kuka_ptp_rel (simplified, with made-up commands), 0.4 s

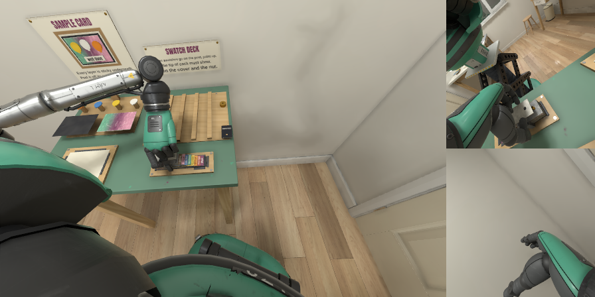R joints 52 40 -12 141 27 -74 118, 502 -129 1256, 63 78 -4, 78 -62 11, 96, tips 15 -12 123, 21 106 124, 4 106 125, -13 107 122, -28 104 102. L joints 46 78 -45 119 -69 106 67, 297 303 858, -2 3 -100, 91 42 0, 19, tips 17 -23 107, 17 -69 108, 6 -45 64, -10 -42 57, -22 -41 52. Torso joints 207. Base. Head 23 47. Camera 144 31 1244, 50 27 -82, 38 -92 -7

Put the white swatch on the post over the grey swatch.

R: PTP_REL {A1 -0.06, A2 0.02, A3 0.05, A4 -0.04, A5 0.03, A6 0.07, A7 -0.02}
L: PTP_REL {A1 -1.27, A2 1.69, A3 -0.41, A4 -0.41, A5 -0.41, A6 -0.96, A7 -2.61}
L: GRIP(3.7)
